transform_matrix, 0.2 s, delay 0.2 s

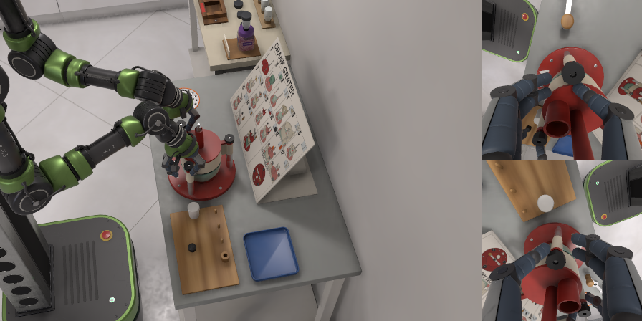R 463 -90 158, 0 0 -100, -96 29 1, 29, tips 0 -25 145, 12 21 146, -12 22 146. L 474 54 158, 0 0 -100, 95 30 0, 29, tips 0 25 145, 12 -22 146, -12 -22 146. Base. Camera 407 -1062 1570, 13 56 -82, 98 -20 2
right matrix: -0.292 -0.957 -0.005 0.463 -0.957 0.292 0.003 -0.090 -0.002 0.005 -1.000 0.158; gripper: 0.029; thumb: 0.000 -0.025 0.145; index: 0.012 0.021 0.146; middle: -0.012 0.022 0.146
left matrix: -0.297 0.955 -0.002 0.474 0.955 0.297 0.004 0.054 0.004 0.000 -1.000 0.158; gripper: 0.029; thumb: 0.000 0.025 0.145; index: 0.012 -0.022 0.146; middle: -0.012 -0.022 0.146
base: 0.000 0.000 0.000

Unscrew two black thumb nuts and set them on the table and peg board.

right matrix: -0.291 -0.957 -0.005 0.483 -0.957 0.291 0.001 -0.075 0.001 0.005 -1.000 0.160; gripper: 0.032; index: 0.012 0.023 0.146; middle: -0.012 0.023 0.146
left matrix: -0.298 0.955 -0.004 0.482 0.955 0.298 0.001 0.078 0.002 -0.003 -1.000 0.160; gripper: 0.032; index: 0.012 -0.023 0.146; middle: -0.012 -0.023 0.147
